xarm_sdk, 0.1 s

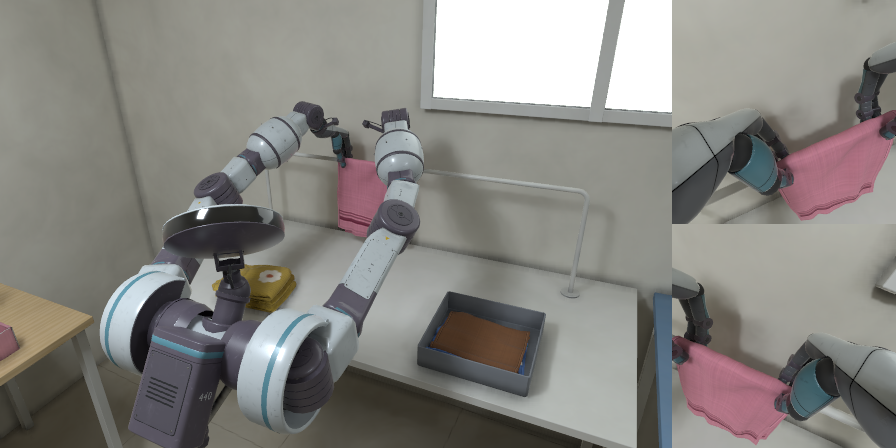R 1081 -7 1170, 7 21 -98, 100 0 7, 10, tips 21 42 154, 30 73 156, 6 71 155. L 1080 180 1169, 7 -21 -98, -100 0 -7, 8, tips 21 -43 154, 30 -73 156, 5 -68 156. Base. Camera -554 -666 1816, 79 43 -44, 46 -89 -4
right.set_servo_cartesian([1080.7, -6.8, 1169.7, 175.7, -12.0, 90.8])
right.set_gripper_position(74)
right.move_thumb(20.8, 41.6, 153.9)
right.move_index(30.2, 73.2, 155.7)
right.move_middle(6.1, 71.5, 155.0)
left.set_servo_cartesian([1080.0, 180.1, 1168.6, -175.8, -12.1, -90.7])
left.set_gripper_position(56)
left.move_thumb(21.2, -42.7, 154.1)
left.move_index(29.8, -73.4, 155.8)
left.move_middle(5.1, -68.4, 156.3)
base.move(0.0, 0.0, 0.0)

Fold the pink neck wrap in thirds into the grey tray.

right.set_servo_cartesian([1078.5, -7.0, 1174.1, 175.5, -12.0, 90.9])
right.set_gripper_position(0)
right.move_thumb(22.1, 56.7, 149.7)
right.move_index(30.0, 62.0, 152.3)
right.move_middle(6.4, 66.7, 152.7)
left.set_servo_cartesian([1077.5, 180.9, 1173.7, -175.7, -12.1, -90.6])
left.set_gripper_position(0)
left.move_thumb(22.3, -57.5, 150.2)
left.move_index(29.7, -62.3, 152.3)
left.move_middle(5.7, -61.6, 153.3)
base.move(0.0, 0.1, 0.0)
